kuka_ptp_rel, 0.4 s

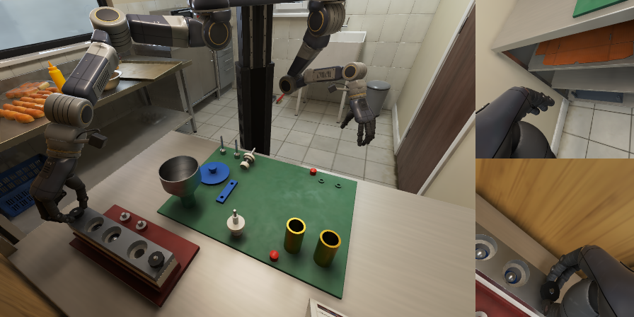R joints 80 95 -117 63 89 -34 30, 475 -656 921, 0 0 -100, 77 -63 0, 21, tips 15 30 124, 24 67 125, 7 65 125, -10 41 57, -21 41 52. L joints 18 -23 10 130 18 -78 -25, 302 269 832, -9 0 -100, -100 0 9, 96, tips 15 12 123, 21 -106 124, 4 -106 125, -13 -107 122, -28 -104 102. Torso joints 590. Base. Camera 898 -341 1321, -76 17 -63, 26 96 -6

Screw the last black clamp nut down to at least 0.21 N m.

R: PTP_REL {A1 -10.43, A2 2.45, A3 -5.58, A4 -1.49, A5 -13.60, A6 -18.33, A7 48.37}
R: GRIP(6.3)
R: SET_ring({ring_x -0.9, ring_y 1.4, ring_z -1.1})
R: SET_little({little_x -0.7, little_y 1.7, little_z -1.5})
L: PTP_REL {A1 -0.03, A2 0.03, A3 -0.06, A4 -0.02, A5 -0.08, A6 0.00, A7 0.07}
